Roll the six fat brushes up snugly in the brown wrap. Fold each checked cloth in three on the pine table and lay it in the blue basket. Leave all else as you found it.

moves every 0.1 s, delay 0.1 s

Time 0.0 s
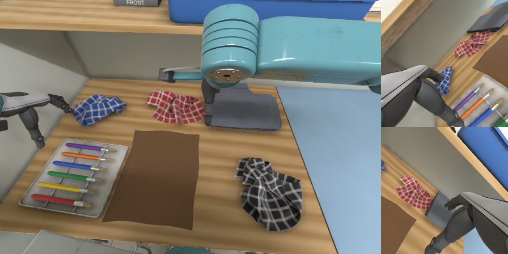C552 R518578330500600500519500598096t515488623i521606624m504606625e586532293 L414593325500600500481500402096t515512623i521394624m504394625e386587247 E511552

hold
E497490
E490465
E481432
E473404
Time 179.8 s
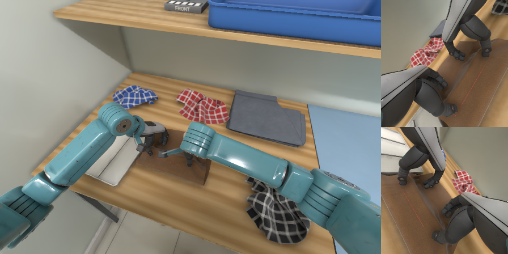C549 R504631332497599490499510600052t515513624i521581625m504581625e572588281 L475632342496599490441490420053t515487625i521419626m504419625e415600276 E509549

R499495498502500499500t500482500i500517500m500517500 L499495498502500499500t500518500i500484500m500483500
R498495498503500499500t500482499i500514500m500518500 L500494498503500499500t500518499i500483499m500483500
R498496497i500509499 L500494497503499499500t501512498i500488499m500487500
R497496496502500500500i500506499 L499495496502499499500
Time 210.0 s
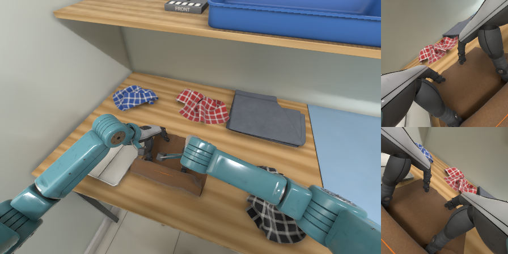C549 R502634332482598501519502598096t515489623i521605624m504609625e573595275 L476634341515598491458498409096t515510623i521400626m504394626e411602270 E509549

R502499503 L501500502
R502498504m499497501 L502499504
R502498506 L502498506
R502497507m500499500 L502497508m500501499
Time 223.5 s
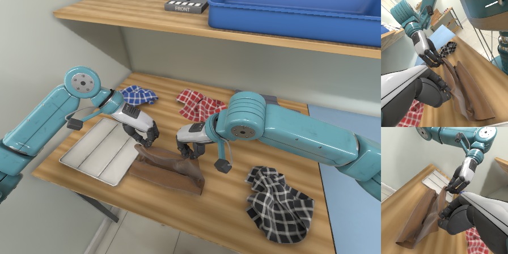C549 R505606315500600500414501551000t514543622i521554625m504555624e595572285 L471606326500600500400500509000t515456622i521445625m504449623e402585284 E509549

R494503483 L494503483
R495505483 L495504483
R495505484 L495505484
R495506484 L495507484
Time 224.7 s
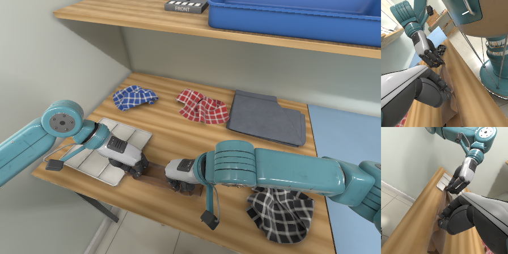C549 R499618296500600499414501551000t514543622i521554625m504555624e592582280 L464618307499600500400500509000t515456622i521445625m504449623e390585267 E509549

R498517493 L498516493
R498517495 L498517494
R499517496 L498517496
R499516498e500504496 L499516498
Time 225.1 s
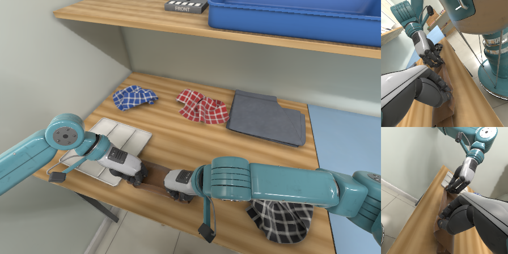C549 R498625294500600499414501551000t514543622i521554625m504555624e591586277 L464625305500600500400500509000t515456622i521445625m504449623e389586263 E509549

R500514499 L500514499
R500510501 L501511500
R500507500 L501507501
R500504500 L500504501
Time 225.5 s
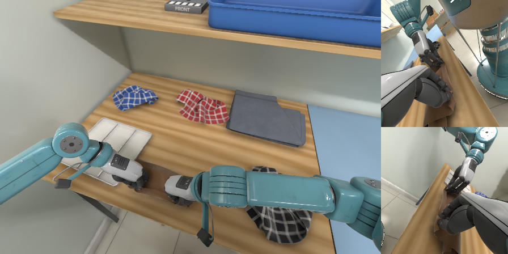C549 R498630294500600499414501551000t514543622i521554625m504555624e592587276 L464630305500600499400500509000t515456622i521445625m504449623e389587262 E509549

hold
hold
hold
R500502500 L500502500
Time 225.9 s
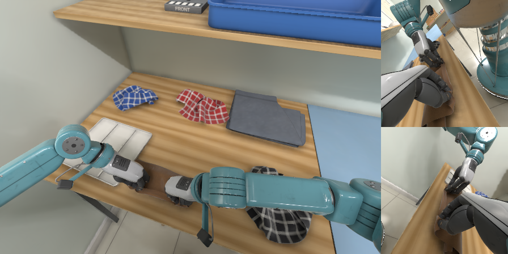C549 R498630294500600499414501551000t514543622i521554625m504555624e592588276 L464631305500600500400500509000t515456622i521445625m504449623e390587262 E509549

R500505501 L500505500
R500507501501500500500 L501507501
R500507500 L501506501
R500504500
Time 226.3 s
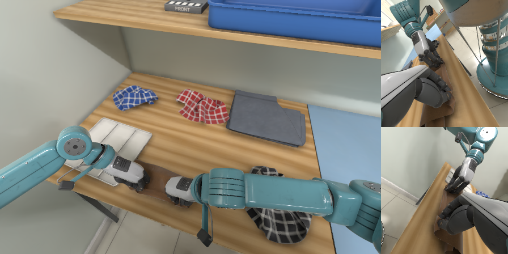C549 R498633294500600500414500551000t514543622i521554625m504555624e592589275 L464633305499600500400499509000t515456622i521445625m504449623e390588261 E509549

L500501500
hold
hold
hold
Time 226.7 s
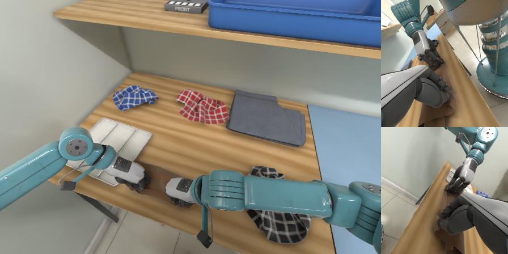C549 R498633294500600500414500551000t514543622i521554625m504555624e592589275 L464633305499600500400500509000t515456622i521445625m504448623e390588261 E509549

hold
Rt503508497i500493497m500500499 Lt502493497i499507497m500498500
Rt502495501i500503500m500506501 Lt501506501i500497500m500491502
Rt501486502i500510501m500510502 Lt500515502i500491500m500489501
Rt501484502i500511501m500509502 Lt500516503i500490501m500489502
Lt500512502
Rt500496500i500503500 Lt500505501
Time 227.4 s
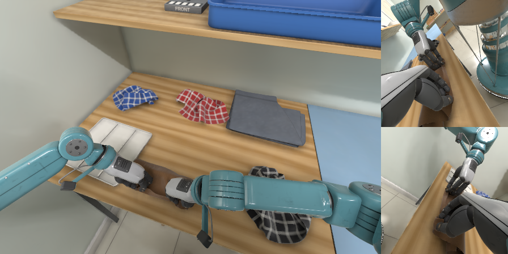C549 R498633294500600500414500551019t515530624i521564625m504564625e592589275 L464633305500600500400500509018t515469624i521436625m504437625e390588261 E509549

Lt500501500
hold
hold
hold
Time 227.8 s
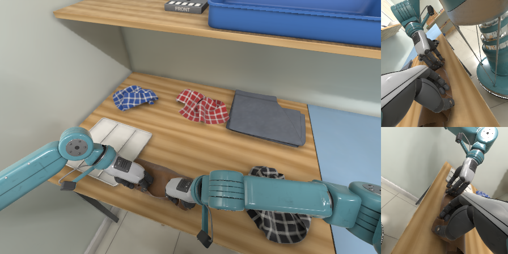C549 R498633294500600500414500551022t515528624i521565625m504565625e592589275 L464633305500600500400500509022t515472625i521434626m504435625e390588261 E509549

Li500501500
hold
hold
R500498497t500494500i500506500m500506500 L499498498t500505500i500495500m500495500
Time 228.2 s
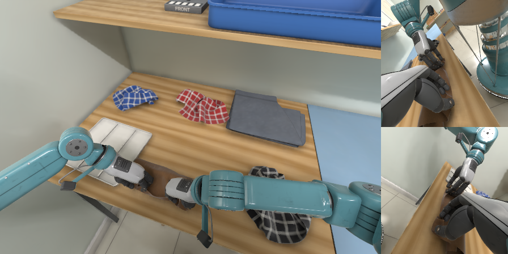C549 R498633294500600500414500551023t515528624i521566625m504566625e592589275 L464633305500600500400500509022t515472625i521435626m504435625e390588261 E509549

R500495495t500491500i500509500m500509500 L498496496t500509500i500491500m500490500
R501489494 L496492495
R503483496 L495487497m500495500
R506477498 L495482499
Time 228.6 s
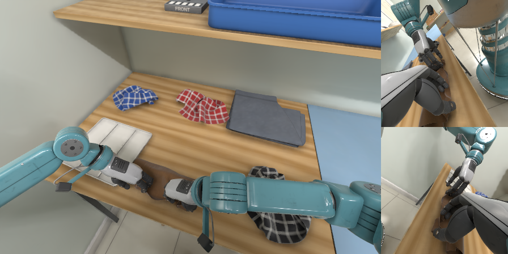C549 R499629292500600500414500551039t515520624i521574625m504574626e592588275 L462630304500600500400500509039t515480625i521426626m504426625e388586260 E509549

R509475501500501500500 L496480501
R514479504500503500500 L495480504501499500500
R518484508500504500500 L494481506500498500500
R521489511499505500500 L491484510500496500500
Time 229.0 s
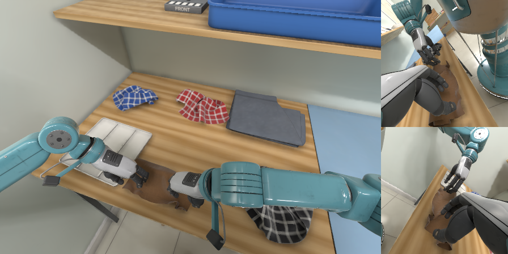C549 R505619294500600500416500555040t515519624i521574625m504574626e597584276 L460620306500600500400500507040t515481625i521426626m504426625e386582262 E509549

R523491512499506500500 L490488514500494499500
R524491513500507500500 L489490516500493499500
R524492513500507500500 L488491517500492500500
R524492513500507500500e519488494 L488491517500492500500
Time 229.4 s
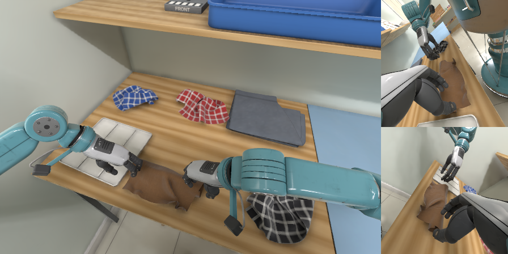C549 R516616300500600500422500563040t515519624i521574625m504574626e605580273 L455616312500600500400500496040t515481625i521426626m504426625e384579263 E509549

R524492513500507500500 L489491517500492500500
R523492512500506500500 L489491516500493500500
R519494510500505500500 L491492513500494500500
R514495508500504500500 L493495509501495500500
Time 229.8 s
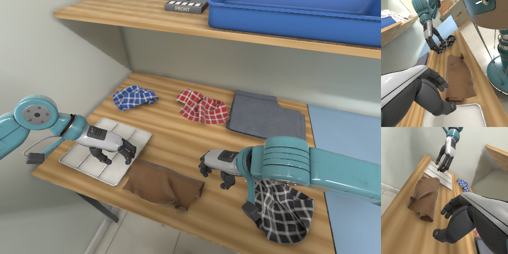C549 R525612304499600500428500569040t515519624i521574625m504574626e612575270 L451612319501600500401501486040t515481625i521426626m504426625e383577264 E509549

R509497505500503500500 L495497506
R505498503 L498498503500499500500
hold
L500500500
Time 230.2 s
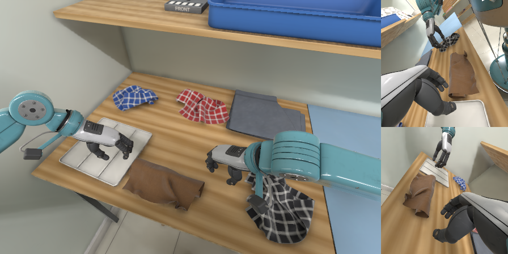C549 R527612305499600500429500571040t515519624i521574625m504574626e614574269 L450612320501600501401501485040t515481625i521426626m504426625e383576264 E509549

hold
B499500499
B490499489
B475498473
B461497458
B456496452
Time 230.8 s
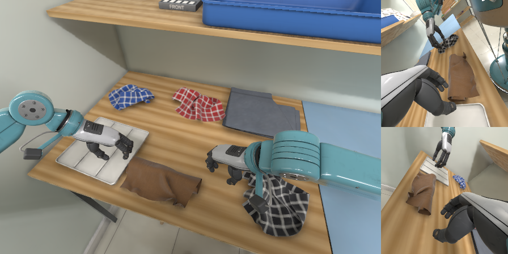C549 R527612305500600500429500571040t515519624i521574625m504574626e614574269 L450612320501600500401501485040t515481625i521426626m504426625e383576263 E509549

B460496457
B473498470
B489500488
hold
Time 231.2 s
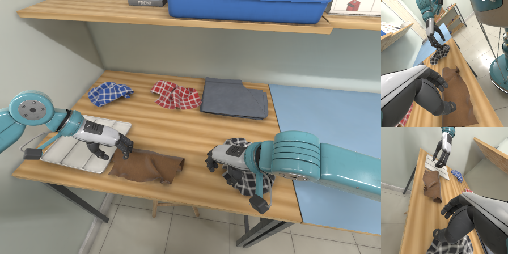C549 R526612306499600500429499571040t515519624i521574625m504574626e614574270 L450611320500600501401501485040t515481625i521426626m504426625e382576265 E509549

hold
hold
hold
hold
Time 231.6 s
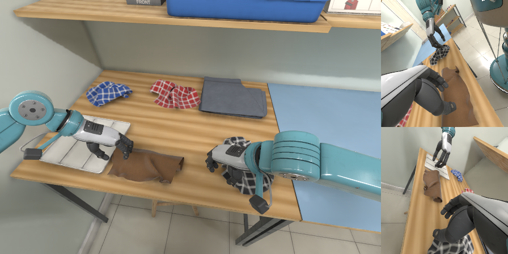C549 R527612305499600500429500571040t515519624i521574625m504574626e614574269 L450612320501600501401501485040t515481625i521426626m504426625e382576264 E509549

hold
Lt506497500i500494500m500499500
Lt532482497i502475498m500486503
Lt550460484i504451488m500462501
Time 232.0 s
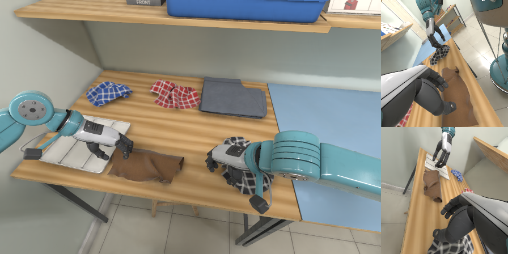C549 R527612305499600500429500571040t515519624i521574625m504574626e614574269 L450612320501600501401501485041t519479625i521422626m504425626e382576264 E509549

Lt545443467i505444476m500440490
Lt516436456m500443479
Lt492451463i502481485m500460475
Li501491492
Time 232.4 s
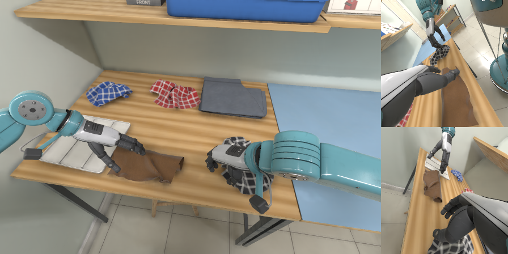C549 R527612305499600500429500571040t515519624i521574625m504574626e614574269 L450612320501600501401501485034t568407581i526362603m504355610e382576264 E509549

Lt489491495i501494494m500492492
Lt494497499i500497496
R500500501 L500500500500499500500i500498497
R499500502 L501501499501497499500t498499500i500498497
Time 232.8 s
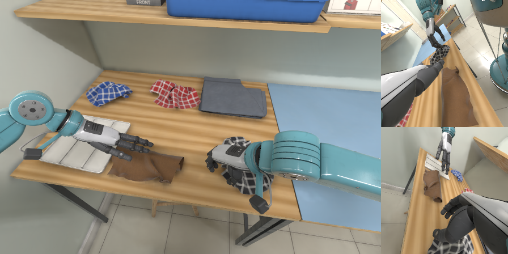C549 R527612306499600500429500571040t515519624i521574625m504574626e614574269 L450612320501600501401501484030t556397575i526358600m504347602e382576264 E509549

R499500505500499500500 L502502498502493498500
R498501508500498500500 L503502498503490497500t500499499
R498501510500497500500 L504503498503487497500
R497501511500497500500 L505504497504486496500i500498497
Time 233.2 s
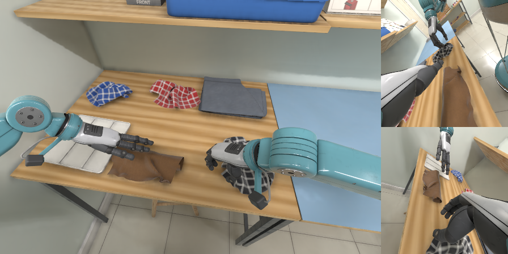C549 R526612308499600500428500569040t515519624i521574625m504574626e613574271 L451612319503600504404504473029t556396575i526359600m504347602e380575259 E509549

R497501512500497500500 L505504496504485496500t501500500
R497502511500497500500 L505504496504484496500
R497502512500497500500 L506504497504484495500t499500500
R497501512500497500500 L506504497505484495500t497499500
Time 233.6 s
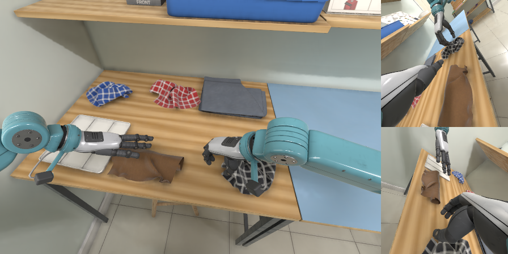C549 R525613313500600500425500566040t515519624i521574625m504574626e611573273 L453614318507599511413512452029t557397574i526359600m504347602e380577250 E509549

R497501512501497500500 L505504497505484496500
R497501511501498500500 L505504496504485496500t499500500
R497502512500498500500 L505505496504485496500
R497502512500497500500 L505505497504484496500
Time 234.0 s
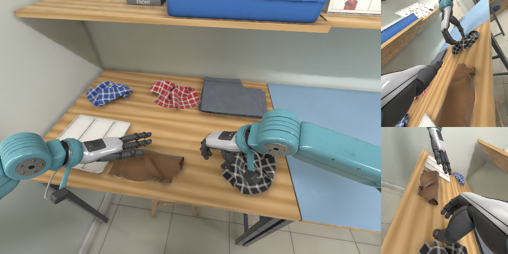C549 R523613319500600500422500562040t515519624i521574625m504574626e609573275 L456616317511597520429522433028t554396574i526359600m504347602e385586240 E509549

R497501512500497500500 L506504497504484496500t501500500
R497501511500497500500 L505504498504487496500
R497501512500497500500 L503504499503490497500
R497502512500497500500 L501503500
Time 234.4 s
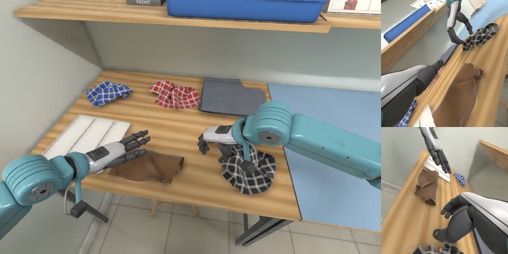C549 R522614324500600500419500559040t515519624i521574625m504574626e606572278 L458618316512595528445529422028t556396574i526359600m504347602e394596230 E509549

R498501509 L501502500500498500500
L500501501
R500500501
R500500500
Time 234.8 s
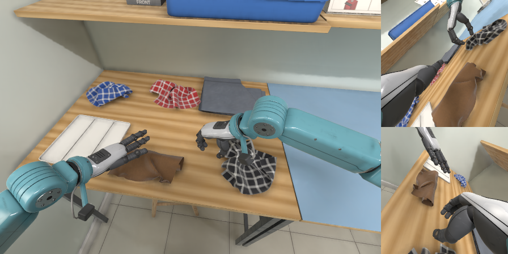C549 R521614326500600500418500557040t515519624i521574625m504574626e605572279 L458618316511595528447529421028t556396574i526359600m504347602e396597230 E509549

hold
R500500501500499500500 L501501500501500500500
R500501502 L502504499501499499500
R499501504500499500500 L503509499501497498500
R498501505500499500500 L504513498501495497500
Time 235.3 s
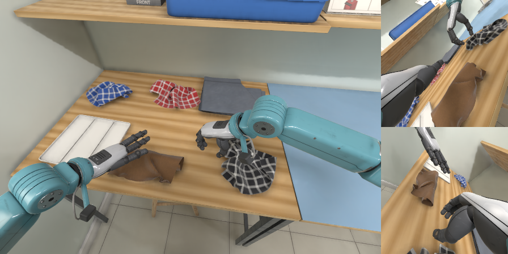C549 R521614327500600500417500556040t515519624i521574625m504574626e604572279 L459620316512595529449531420028t556396574i526359600m504347602e398598227 E509549

R498500507500498500500 L505516498502493497500
R498501509500498500500 L506518498502492497500
R497501510500498500500 L507519497502492496500
R497501510500498500500 L506518497502492496500
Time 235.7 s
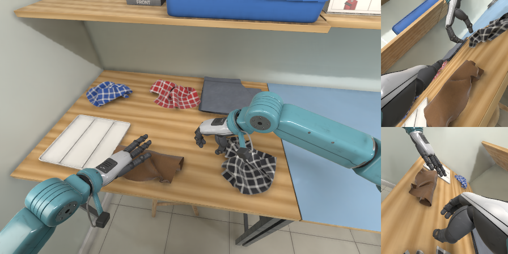C549 R520615330500600500416500554040t515519624i521574625m504574626e602571281 L461628315514593533460536416028t556396574i526359600m504347602e408603218 E509549

R497501509501497500500 L504517497503492498500
R498501509 L503516497503492498500
R498502509500498500500 L501514497503492499500
R498501508500498500500 L501511498503493499500
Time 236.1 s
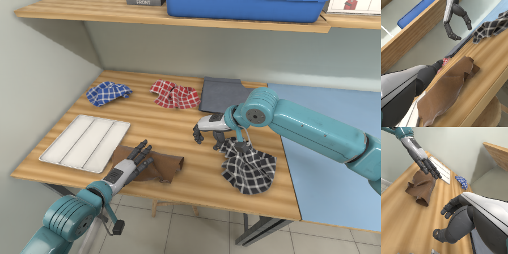C549 R519615335500600500414500551040t515519624i521574625m504574626e599571282 L463635314512591539473541413028t556396574i526359600m504347602e420605209 E509549

R498501506500498500500 L501509498502494499500
R499501504 L501506498502496500500
R500500503 L500504499501498500500e504499496
Le498499500
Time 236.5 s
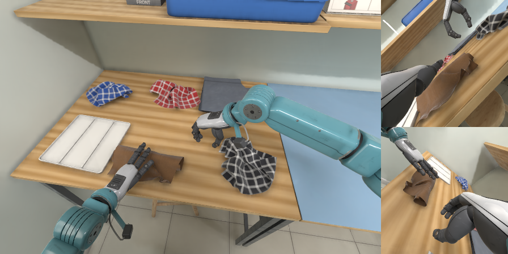C549 R519616337500600500413500550040t515519624i521574625m504574626e598571283 L463637314510590542477543413028t556396574i526359600m504347602e426605206 E509549

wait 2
L500500500
L500501500500499500500
L499502501e498500502
L499504502500498500500e495500503
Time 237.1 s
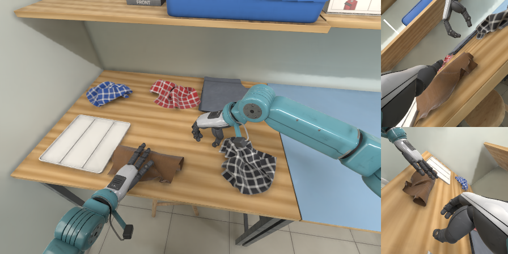C549 R519616337500600500413500550040t515519624i521574625m504574626e598571283 L463638314510590542478543412028t556396574i526359600m504347602e426605206 E509549

L498505502500498500500e497501503
L498506502500498500500e500501502
R500500500 L498506502500498500500e501501502
L498504502500498500500e500501502
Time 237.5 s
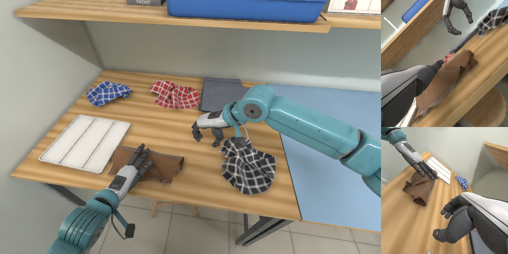C549 R519616337500600500413500550040t515519624i521574625m504574626e598571283 L462640315509590542481543412028t556396574i526359600m504347602e425606207 E509549

L499503501e498501502
L499502501500499500500e498500502
Le499500501
hold
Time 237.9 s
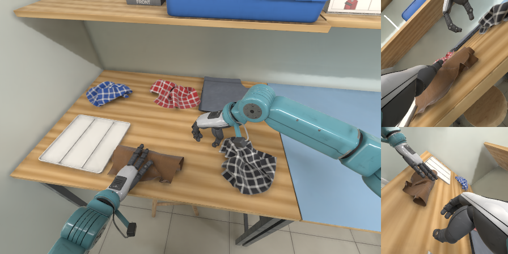C549 R519615337500600500413500550040t515519624i521574625m504574626e598571283 L461641315508590542482543411028t556396574i526359600m504347602e424606207 E509549

hold
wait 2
L500501500
hold
L500501501
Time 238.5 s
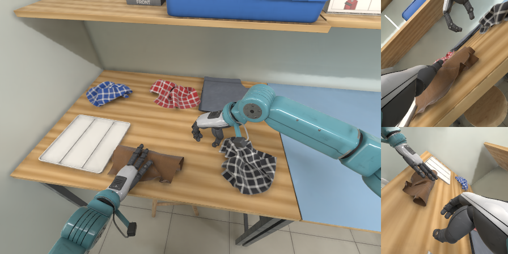C549 R519615337500600500413500550040t515519624i521574625m504574626e598571283 L461641315508590542482543411028t556396574i526359600m504347602e424606207 E509549

L501501503
L501501505
L501501506
L501501506
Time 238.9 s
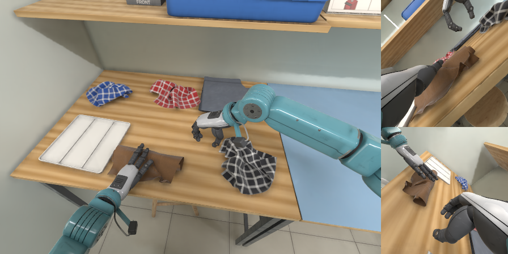C549 R519615337500600500413500550040t515519624i521574625m504574626e598571283 L462641317508590542482543411028t556396574i526359600m504347602e424607209 E509549

L501501506
L501501506
L501501505
L501501505
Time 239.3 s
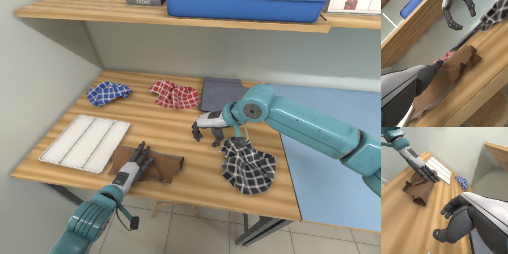C549 R519615337500600500413500550040t515519624i521574625m504574626e598571283 L462642320508590542482543411028t556396574i526359600m504347602e425608211 E509549

L501502506
L501502506
L501501506
L501501506
